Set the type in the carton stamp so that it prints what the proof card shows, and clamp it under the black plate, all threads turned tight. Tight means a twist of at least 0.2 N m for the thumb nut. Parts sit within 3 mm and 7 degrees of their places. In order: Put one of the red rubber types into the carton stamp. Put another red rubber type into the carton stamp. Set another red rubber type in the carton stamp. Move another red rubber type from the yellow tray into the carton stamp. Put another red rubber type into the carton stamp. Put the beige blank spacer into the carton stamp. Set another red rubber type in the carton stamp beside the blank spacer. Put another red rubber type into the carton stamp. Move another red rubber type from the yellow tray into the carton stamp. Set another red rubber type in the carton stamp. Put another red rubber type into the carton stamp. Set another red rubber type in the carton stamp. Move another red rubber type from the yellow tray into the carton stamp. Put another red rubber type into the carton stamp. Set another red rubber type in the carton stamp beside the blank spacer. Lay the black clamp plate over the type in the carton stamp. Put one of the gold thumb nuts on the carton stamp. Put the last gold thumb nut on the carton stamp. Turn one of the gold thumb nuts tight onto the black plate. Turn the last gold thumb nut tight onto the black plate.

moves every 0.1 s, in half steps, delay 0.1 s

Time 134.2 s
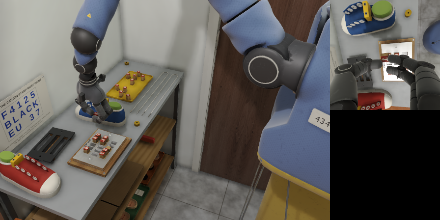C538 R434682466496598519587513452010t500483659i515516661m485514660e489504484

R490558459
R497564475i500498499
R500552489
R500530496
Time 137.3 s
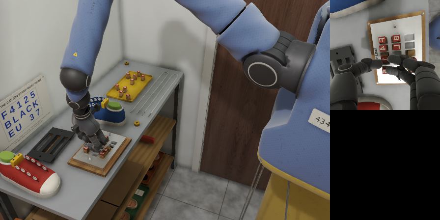C538 R430705455498598520585512448009t500483659i515516660m485512658e469524478

R500502511472500494500i500497499
R500500506483500496500m500501501
Rm500500501
Rt500503499
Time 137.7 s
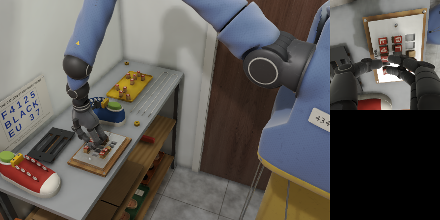C538 R430705456502600505585501448010t500483659i515516661m485514659e474525490

hold
hold
Rt500501499i500498499
Rt500499500i500499500
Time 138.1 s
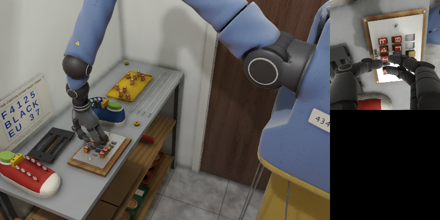C538 R430705456502600505585501447009t500483659i515516661m485514659e474525490

Rt500498500i500501500m500502500
Rt500497500i500503500m500503500
hold
hold
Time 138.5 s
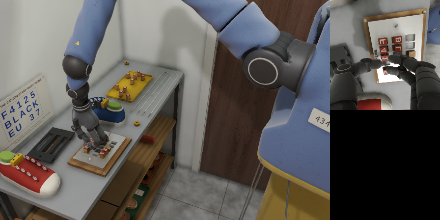C538 R430705456502600505585501447013t500481659i515517661m485515659e474525490

Rm500502501
Rm500502501
R503490501
R503474503500498500500m500503501
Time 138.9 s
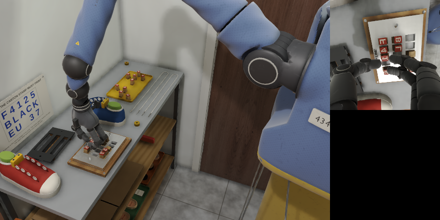C538 R430705456502600505585501447015t500480659i515519661m485516659e474525490

R506452515498494501500m500502501
R512430536498484501500i500500499m500501500e544444498
R519422566500472500500e557430497
R527426597500460500500e565430503
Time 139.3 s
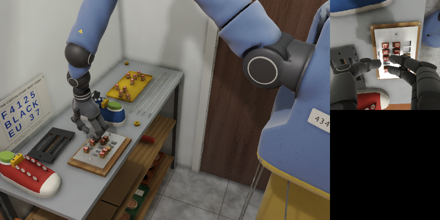C538 R431694462501600504589501455016t500480659i515519660m485518660e481516490

R530446617498452501500e560446511
R531470632498446501500m500500501
R533490631500446500500
R531498632500446500500
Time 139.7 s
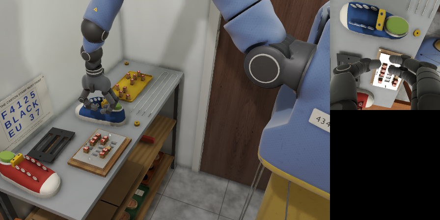C538 R438685487499600503599501489016t500480659i515519660m485518660e495503492

R533498631500444500500
R534496633500444500500e506502515
R536496632500444500500e499508513
R533498631500444500500
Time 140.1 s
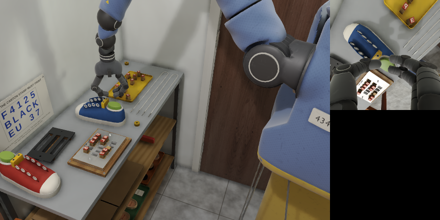C538 R444685514499600502595501530016t500480659i515519660m485518660e500501496

R534498633500444500500
R534498633500446500500
R533498631500446500500
R533500629500444500500
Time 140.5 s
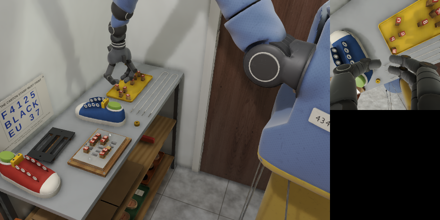C538 R452685543498600500576501565016t500480659i515519660m485518660e501503500

R533500631502444499500
R533498631502446499500
R533498629502446499500
R532498627500446500500
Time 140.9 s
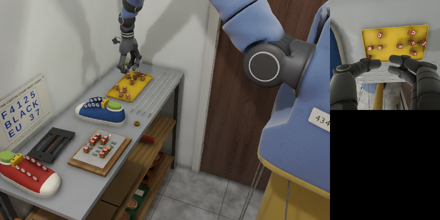C538 R458686571499600499543501590016t500480659i515519660m485518660e497510505

R531502619500450500500
R528510607503456501500
R524526589503462501500
R518546568502470499500
